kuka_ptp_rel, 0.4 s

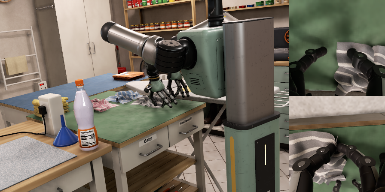R joints 112 27 -124 94 -58 23 -38, 564 -134 897, -3 14 -99, -96 -26 0, 0, tips 0 -10 145, 23 84 142, 0 7 147, -23 84 142. L joints 111 17 -119 106 -55 11 14, 501 22 882, 5 -13 -99, 97 26 1, 34, tips 0 27 145, 23 -102 130, 0 -25 146, -23 -103 129. Torso joints 685. Base. Camera -897 942 1347, 84 -50 -24, -53 -84 -10

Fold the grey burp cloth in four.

L: PTP_REL {A1 -0.20, A2 -0.01, A3 -0.04, A4 0.14, A5 0.07, A6 -0.28, A7 0.11}
